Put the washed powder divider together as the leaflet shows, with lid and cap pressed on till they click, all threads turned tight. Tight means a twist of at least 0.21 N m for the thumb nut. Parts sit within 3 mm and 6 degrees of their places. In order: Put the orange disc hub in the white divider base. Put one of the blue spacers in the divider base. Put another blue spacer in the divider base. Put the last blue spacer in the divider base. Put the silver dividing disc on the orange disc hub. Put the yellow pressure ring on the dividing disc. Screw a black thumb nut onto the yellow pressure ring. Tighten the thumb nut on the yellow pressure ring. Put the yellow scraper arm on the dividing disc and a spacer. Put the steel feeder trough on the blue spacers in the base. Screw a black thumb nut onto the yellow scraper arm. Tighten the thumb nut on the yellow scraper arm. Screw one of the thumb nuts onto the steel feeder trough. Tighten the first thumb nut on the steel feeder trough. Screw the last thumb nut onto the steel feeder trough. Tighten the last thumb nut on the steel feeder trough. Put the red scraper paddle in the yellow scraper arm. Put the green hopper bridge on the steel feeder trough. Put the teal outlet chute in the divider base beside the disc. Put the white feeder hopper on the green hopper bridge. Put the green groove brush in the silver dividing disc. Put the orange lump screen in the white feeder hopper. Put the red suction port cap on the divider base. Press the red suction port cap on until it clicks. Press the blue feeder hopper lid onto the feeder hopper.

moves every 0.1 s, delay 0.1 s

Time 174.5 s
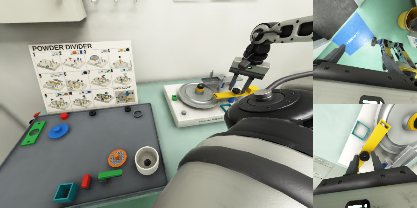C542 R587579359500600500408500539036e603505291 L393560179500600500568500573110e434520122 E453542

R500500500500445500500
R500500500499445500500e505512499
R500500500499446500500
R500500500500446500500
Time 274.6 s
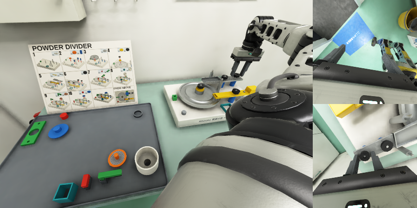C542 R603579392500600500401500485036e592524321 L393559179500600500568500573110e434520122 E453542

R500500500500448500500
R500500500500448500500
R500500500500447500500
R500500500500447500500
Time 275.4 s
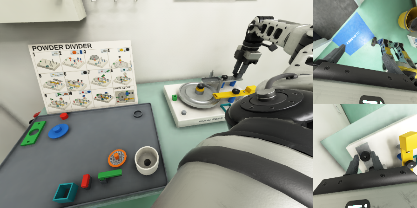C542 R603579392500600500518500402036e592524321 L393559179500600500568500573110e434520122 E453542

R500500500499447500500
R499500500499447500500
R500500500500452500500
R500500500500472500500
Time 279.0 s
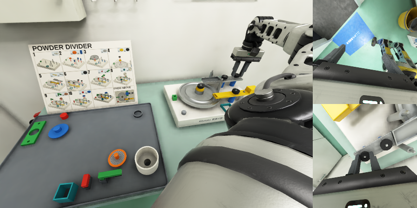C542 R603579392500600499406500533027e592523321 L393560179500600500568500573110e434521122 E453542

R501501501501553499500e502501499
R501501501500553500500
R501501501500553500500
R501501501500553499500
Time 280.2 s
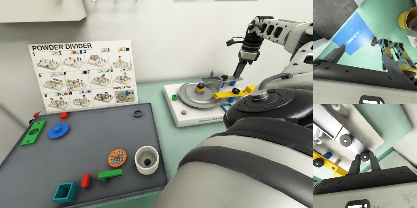C542 R603578392499600500545500589027e592522321 L393559179500600500568500573110e434521122 E453542

R501501500500517500500e501504502
R501501500500518499500
R501501500500518499500
R501501500500517500500
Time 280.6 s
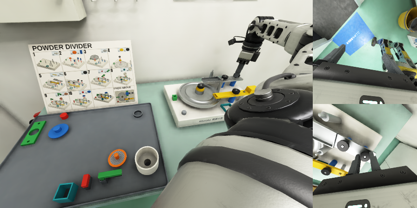C542 R603579392500600500567500574027e592523321 L393559179500600500568500573110e434521122 E453542

R501501500500520500500
R501501500499533500500
R501501500499541500500
R501501500500528500500
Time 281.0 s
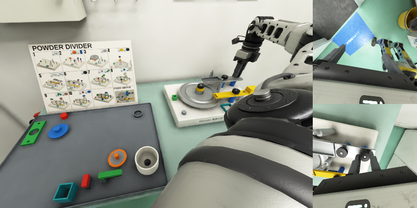C542 R603579392500600500591500541027e592523321 L393559179500600500568500573110e434520122 E453542

hold
hold
R500501500500500500510
R500501500500500500509
hold
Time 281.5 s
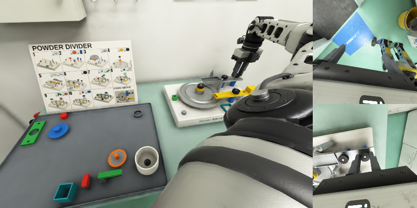C542 R603579392500600500597500525027e592522321 L393559179500600500568500573110e434520122 E453542

hold
hold
hold
hold
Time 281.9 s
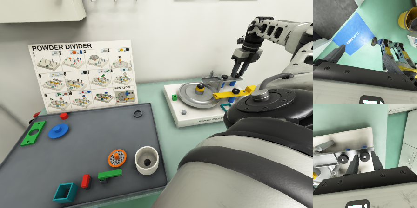C542 R603579392500600500597500525036e592522321 L393559179500600500568500573110e434520122 E453542

R500499500500486500500
R500499500500464500500
R500500500500451500500
R500501500500448500500
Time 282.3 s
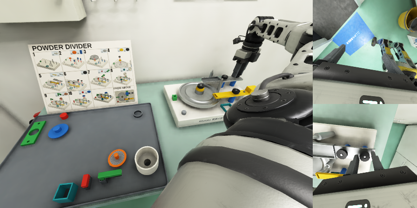C542 R603579392500600500577500564036e592522321 L393559179500600500568500573110e434520122 E453542

R500500500500448500500
R500500500500447500500e501505499
R500500500500447500500
R500500501500447500500
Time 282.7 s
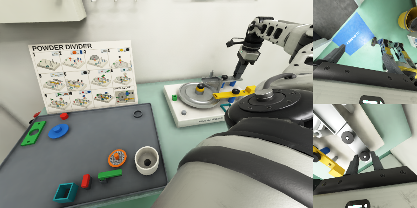C542 R603579392499600500507500600036e592524321 L393560179500600500568500573110e434520122 E453542

R501500500500447500500
R500500500500447500500
R500500500501448500500
R500500500501448500500
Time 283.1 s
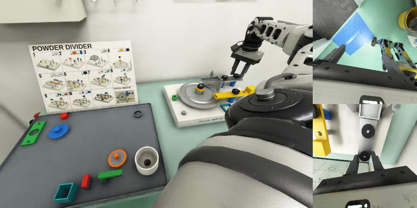C542 R603579392500600500434500575036e592524321 L393560179500600500568500573110e434520122 E453542

R500500500500447500500
R500500500500447500500
R500500500500447500500
R500500500500447500500e500503501
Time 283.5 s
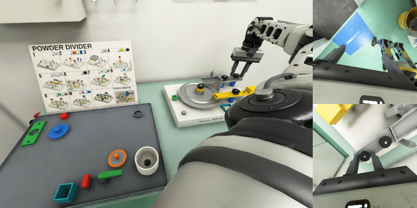C542 R604579392500600500400500505036e592524321 L393560179500600500568500573110e434520122 E453542

R500500500500447500500
R500500500500447500500
R500499500500447500500
R500500500500447501500
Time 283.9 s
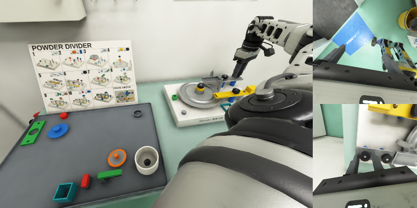C542 R603579392500600500427500432036e592524321 L393559179500600500568500573110e434521122 E453542

R500500500500448500500
R500501500500448500500
R500500500500447500500e501505501
R500500500500447500500
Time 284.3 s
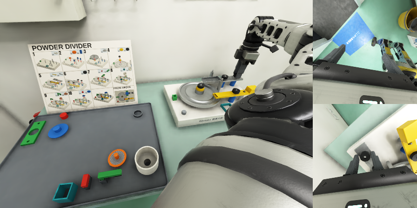C542 R604579392500600500497500400036e592525321 L393559179500600500568500573110e434521122 E453542

R500500500500447500500
R501500500500447500500
R500500500500447500500
R500500500500448500500
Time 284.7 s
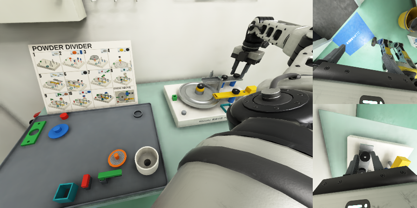C542 R603579392500600500570500429036e592525321 L393560179500600500568500573110e434520122 E453542

R500500500500461500500
R500500500500482500500
hold
R500500500500500500480
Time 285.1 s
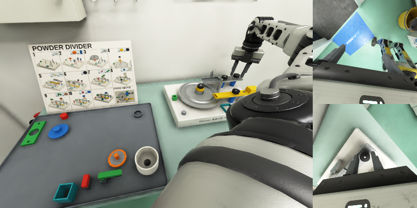C542 R604579392500600500591500458036e592525321 L393560179500600500568500573110e434520122 E453542

hold
hold
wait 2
R500500500500514500500
R500500500500536500500
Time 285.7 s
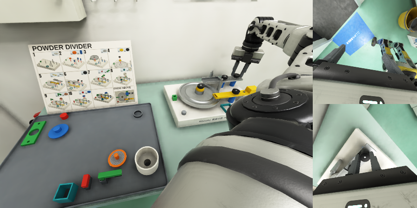C542 R604579392500600500589500455028e592525321 L393560179500600500568500573110e434520122 E453542

R500500500500549500500
R500500500500552500500
R499500500500553500500e500502502
R499500500500553500500
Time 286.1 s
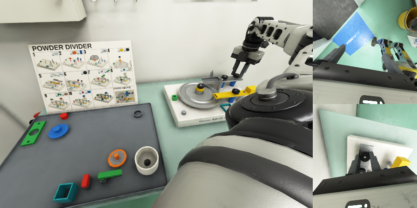C542 R604579392500600500538500407028e592524321 L393560179500600500568500573110e434521122 E453542

R499500500500553500500
R499500501500553500500
R499500501500552500500
R499500501500552500500
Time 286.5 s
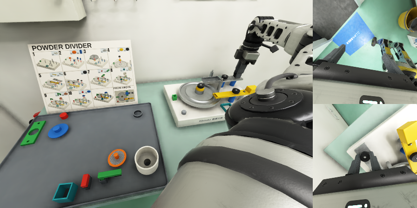C542 R604579392500600500460500408028e592524321 L393559179500600500568500573110e434521122 E453542

R500500501500553500500e500503501
R500500501500553500500
R500500501500553500500
R500500501500553500500
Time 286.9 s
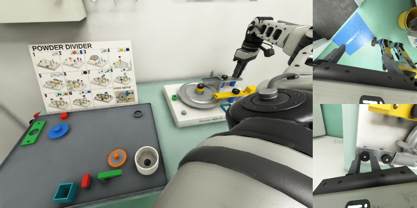C542 R603579392500600500407500464027e592524321 L393560179500600500568500573110e434521122 E453542

R500500501500553500500
R500500501500553500500
R500500501500553500500
R500500501500553500500
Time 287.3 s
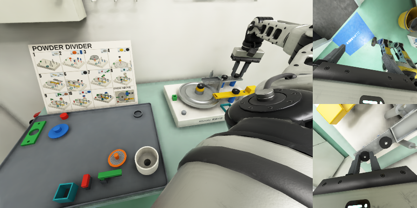C542 R603579392500600499409500542027e592524321 L393560179500600500568500573110e434520122 E453542

R500500501500553500500e500502500
R500500501500553500500
R500500501500553499500
R500500501500553499500
